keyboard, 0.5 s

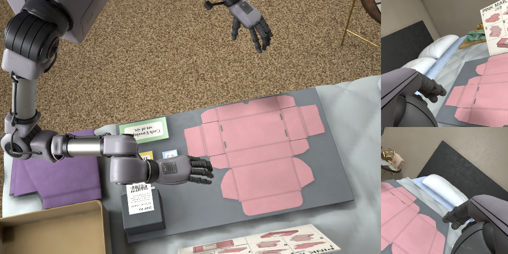R -117 1316 573, 33 94 8, 92 -34 20, 96, tips 15 -12 123, 26 105 124, 5 106 125, -16 106 122, -40 102 103. L 75 1317 1037, 7 96 -28, -74 24 62, 96, tips 15 12 123, 26 -105 124, 5 -106 125, -16 -106 122, -40 -102 103. Base. Camera 2216, -8 87 48, 100 9 0

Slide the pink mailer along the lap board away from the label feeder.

B 32 144 -18.3
